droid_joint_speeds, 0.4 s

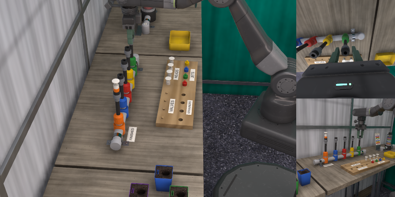R joints -19 46 44 0 90 -8, 685 144 191, 0 0 -100, 45 -89 0, 40. Torso joints 404. Base. Camera -189 1369 1063, 43 -66 -62, -84 -53 -1

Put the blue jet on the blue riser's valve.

[0.00, -0.03, -0.16, 0.00, 0.19, 0.00, 0.64, 0.000, 0.000, 0.000, 0.000]
